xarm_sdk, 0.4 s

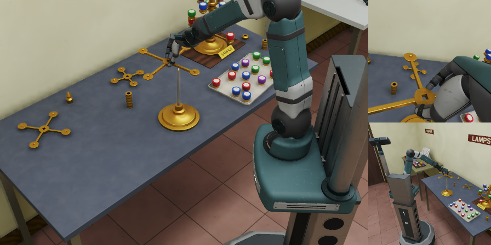R 440 -380 296, 38 8 -92, 26 -97 2, 20, tips 15 23 124, 15 70 125, 6 45 63. Base. Camera 331 1039 1240, 3 -75 -66, -100 -4 0
arm.set_servo_cartesian([440.0, -379.5, 295.7, 178.5, -22.8, 15.7])
arm.set_gripper_position(174)
arm.move_thumb(14.8, 23.1, 124.2)
arm.move_index(15.2, 70.3, 125.2)
arm.move_middle(6.3, 45.1, 62.6)
base.move(0.0, 0.0, 0.0)

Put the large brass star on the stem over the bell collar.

arm.set_servo_cartesian([404.7, -400.2, 282.7, 178.6, -22.9, 11.1])
arm.set_gripper_position(40)
arm.move_thumb(16.9, 47.1, 117.1)
arm.move_index(18.3, 46.3, 117.2)
arm.move_middle(6.3, 44.4, 63.2)
base.move(-0.1, 0.0, 0.0)
